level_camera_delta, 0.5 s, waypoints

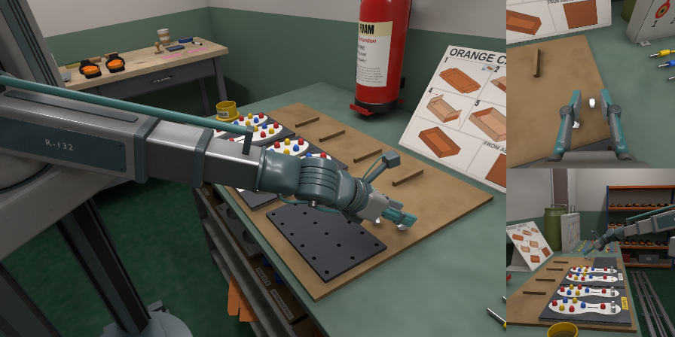R 247 465 498, 78 59 20, 24 0 -97, 32. Base. Camera 525, -7 54 84, 99 12 0

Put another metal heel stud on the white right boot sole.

R499530498500501500500 B500500500
